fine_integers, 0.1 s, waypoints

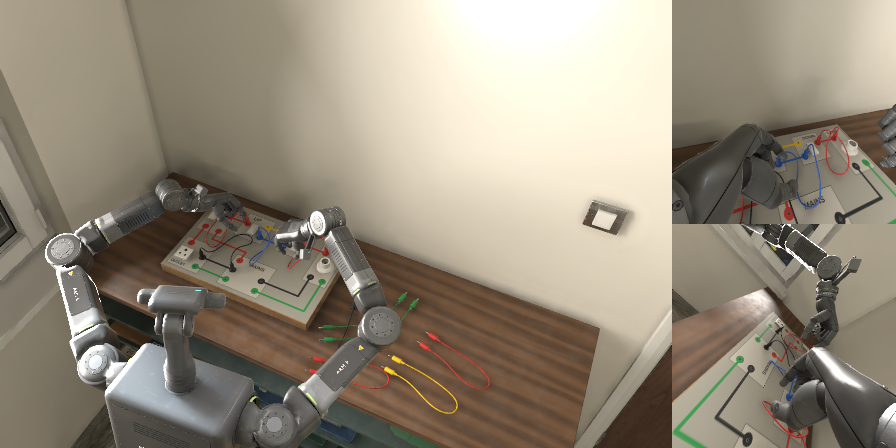R 564 -36 1015, 11 6 -99, 3 100 7, 12, tips 15 28 124, 15 66 126, 7 43 74, -10 41 66, -21 39 60. L 619 151 1013, -8 -63 -77, -99 11 2, 18, tips 15 -24 124, 15 -70 125, 6 -43 74, -10 -40 66, -21 -39 60. Base. Camera -459 -528 2364, 64 22 -74, 34 -94 2
56380,-3645,101475,534,30345,1008,1162,1515,2796,12428,1527,6612,12567,659,4305,7389,-972,4064,6631,-2110,3878,5983,61925,15113,101269,17093,-18940,5959,1777,1479,-2398,12433,1534,-7005,12520,595,-4345,7397,-959,-4045,6562,-2084,-3870,5956,0,0,0

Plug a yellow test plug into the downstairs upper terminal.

56382,-3749,101475,535,30343,1032,1130,1561,2811,12429,1562,6489,12562,572,4329,7309,-974,4070,6632,-2086,3871,5986,61930,15010,101272,17102,-18950,5951,1800,1465,-2411,12433,1513,-6949,12515,574,-4392,7375,-972,-4020,6541,-2106,-3913,5934,-1188,-11910,-454
